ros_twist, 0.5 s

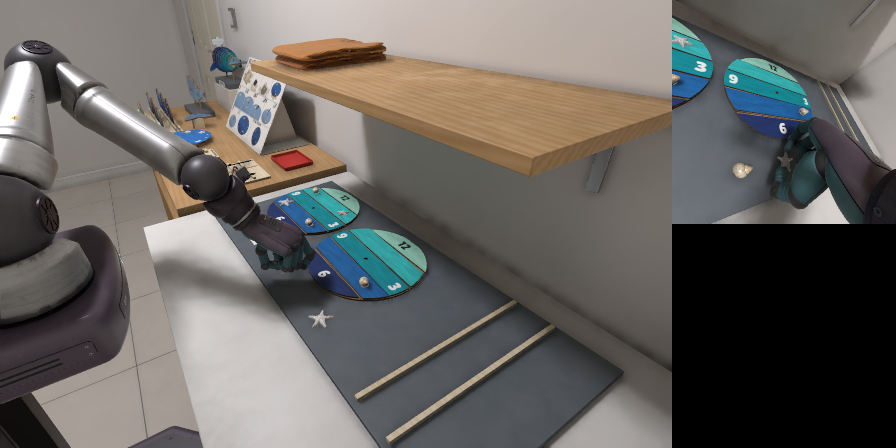R 422 22 32, 0 0 -100, 82 -57 0, 14, tips 17 26 107, 17 66 108, 7 45 63, -10 43 56, -22 42 51. Base. Camera 224 -547 492, 41 75 -52, 86 -50 -4

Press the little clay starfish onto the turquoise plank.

twist: {linear: {x: 0.143, y: -0.068, z: 0.031}, angular: {x: 0.00, y: 0.00, z: -0.05}}
gripper: {position: 0.000}
thumb: {thumb_x: 0.000, thumb_y: 0.000, thumb_z: 0.000}
index: {index_x: 0.000, index_y: 0.000, index_z: 0.000}
middle: {middle_x: 0.000, middle_y: 0.000, middle_z: 0.000}
ring: {ring_x: 0.000, ring_y: 0.000, ring_z: 0.000}
little: {little_x: 0.000, little_y: 0.000, little_z: 0.000}
cmd_vel: {linear: {x: 0.000, y: 0.000}, angular: {z: 0.000}}
